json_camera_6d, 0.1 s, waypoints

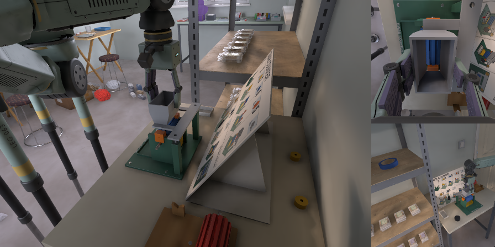R -55 -64 565, 5 84 54, 94 15 -31, 55. Base. Camera 435, -5 -84 -54
{"arm": {"position": [-0.055, -0.064, 0.565], "rotation": [0.339, -0.522, 0.782, 0.940, 0.148, -0.309], "gripper": 0.055}, "base": [0.000, 0.000, 0.000]}

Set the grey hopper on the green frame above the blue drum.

{"arm": {"position": [-0.054, -0.051, 0.573], "rotation": [0.327, -0.529, 0.783, 0.944, 0.139, -0.300], "gripper": 0.047}, "base": [-0.001, 0.000, 0.000]}
